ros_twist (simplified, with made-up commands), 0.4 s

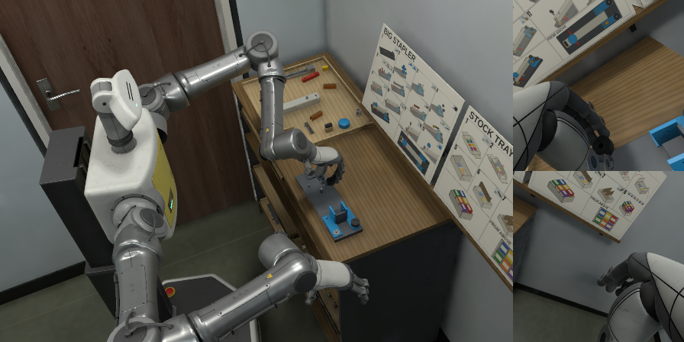R 532 -422 254, 0 0 -100, 100 -1 0, 104, tips 9 -10 133, 25 112 135, 7 113 135, -11 113 131. L 604 60 108, 1 -1 -100, -93 -38 -1, 19, tips 15 -31 134, 26 -66 136, 7 -66 135, -11 -46 61. Base. Camera 442 -1109 1428, -4 69 -72, 99 -9 -13

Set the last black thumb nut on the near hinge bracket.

right_twist: {linear: {x: 0.000, y: 0.000, z: 0.000}, angular: {x: 0.00, y: 0.00, z: 0.00}}
right_gripper: {position: 0.104}
right_thumb: {thumb_x: 0.000, thumb_y: 0.000, thumb_z: 0.000}
right_index: {index_x: 0.000, index_y: 0.000, index_z: 0.000}
right_middle: {middle_x: 0.000, middle_y: 0.000, middle_z: 0.000}
right_ring: {ring_x: 0.000, ring_y: 0.000, ring_z: 0.000}
left_twist: {linear: {x: -0.009, y: -0.238, z: -0.010}, angular: {x: 0.00, y: -0.02, z: -0.35}}
left_gripper: {position: 0.004}
left_thumb: {thumb_x: 0.000, thumb_y: 0.000, thumb_z: 0.000}
left_index: {index_x: 0.000, index_y: 0.000, index_z: 0.000}
left_middle: {middle_x: 0.000, middle_y: 0.000, middle_z: 0.000}
left_ring: {ring_x: 0.000, ring_y: 0.000, ring_z: 0.000}
cmd_vel: {linear: {x: 0.000, y: 0.000}, angular: {z: 0.000}}
